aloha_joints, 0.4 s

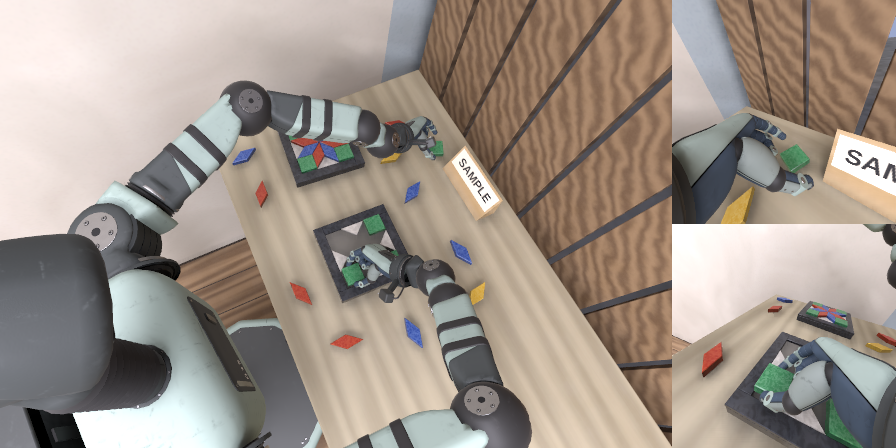R joints 102 15 43 89 -2 -40 -58, 398 37 47, -59 13 -80, 22 98 0, 23, tips 13 14 104, 12 60 105, 5 37 53, -8 36 47. L joints 94 25 59 65 29 25 11, 734 188 70, 48 -45 -75, -68 -73 0, 40, tips 13 -4 105, 13 -75 105, 5 -36 62, -8 -34 55. Torso joints 761. Base. Camera 234 -135 906, 21 31 -93, 83 -56 0
[1.647, 0.437, 1.022, 1.143, 0.498, 0.434, 0.197, 0.49, 0.013, -0.004, 0.105, 0.013, -0.075, 0.105, 0.005, -0.036, 0.062, -0.008, -0.034, 0.055, 1.781, 0.259, 0.746, 1.554, -0.038, -0.691, -1.013, 0.28, 0.013, 0.014, 0.104, 0.012, 0.060, 0.105, 0.005, 0.037, 0.053, -0.008, 0.036, 0.047, 0.761, 0.000, 0.000, 0.000]

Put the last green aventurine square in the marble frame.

[1.546, 0.278, 1.049, 0.824, 0.552, 0.395, 0.251, 0.49, 0.013, -0.004, 0.105, 0.013, -0.075, 0.105, 0.005, -0.036, 0.062, -0.008, -0.033, 0.055, 1.782, 0.259, 0.746, 1.556, -0.038, -0.690, -1.012, 0.09, 0.014, 0.026, 0.102, 0.014, 0.050, 0.102, 0.005, 0.037, 0.053, -0.008, 0.036, 0.047, 0.761, 0.000, 0.000, 0.000]
